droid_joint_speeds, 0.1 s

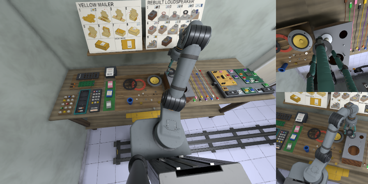R joints 17 5 29 92 -20 70 -71, 565 -190 1021, -2 0 -100, 50 -87 -1, 76. Torso joints 794. Base. Camera 8 161 1613, 52 -5 -85, -10 -100 0

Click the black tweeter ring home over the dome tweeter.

[0.07, 0.02, 0.26, -0.13, 0.05, -0.16, -0.04, 0.47, 0.000, 0.000, 0.000, 0.00]
